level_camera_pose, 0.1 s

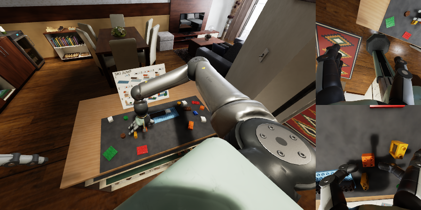R -91 645 369, -1 100 -1, -96 -1 -29, 44, tips 0 -32 129, 23 102 129, 0 30 131, -23 101 131. L -371 302 36, 1 100 0, 84 -1 54, 126, tips 0 76 145, 23 -74 147, 0 -74 147, -23 -74 147. Base. Head -33 48. Camera 686, 0 74 67, 100 0 0
R477661342499600499404499471044t500500500i500500500m500500500r500500500 L407575259501600500584499554126t500500500i500500500m500500500r500500500 B500500500 E500500

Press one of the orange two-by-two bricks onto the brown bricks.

R477664343499600500404499471030t500509500i500499501m500493500r500502498
